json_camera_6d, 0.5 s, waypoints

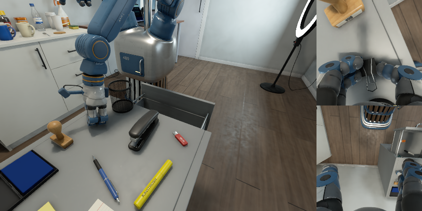R -350 -431 584, -3 81 58, 88 30 -38, 115, tips 0 -72 116, 15 70 117, -15 70 117. L -216 39 479, -16 91 37, -61 -39 69, 23, tips 0 23 108, 15 -19 108, -15 -24 110. Camera 569, 3 -81 -58
{"right": {"position": [-0.350, -0.431, 0.584], "rotation": [0.481, -0.500, 0.720, 0.876, 0.302, -0.376], "gripper": 0.115, "thumb": [0.000, -0.072, 0.116], "index": [0.015, 0.070, 0.117], "middle": [-0.015, 0.070, 0.117]}, "left": {"position": [-0.216, 0.039, 0.479], "rotation": [-0.777, 0.113, -0.619, -0.608, -0.390, 0.692], "gripper": 0.023, "thumb": [0.000, 0.023, 0.108], "index": [0.015, -0.019, 0.108], "middle": [-0.015, -0.024, 0.110]}}

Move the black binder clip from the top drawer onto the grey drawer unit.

{"right": {"position": [-0.349, -0.431, 0.584], "rotation": [0.481, -0.500, 0.720, 0.876, 0.302, -0.376], "gripper": 0.115, "thumb": [0.000, -0.072, 0.116], "index": [0.015, 0.070, 0.117], "middle": [-0.015, 0.070, 0.117]}, "left": {"position": [-0.217, 0.040, 0.479], "rotation": [-0.776, 0.111, -0.620, -0.609, -0.387, 0.693], "gripper": 0.030, "thumb": [0.000, 0.027, 0.107], "index": [0.015, -0.023, 0.108], "middle": [-0.015, -0.028, 0.110]}}
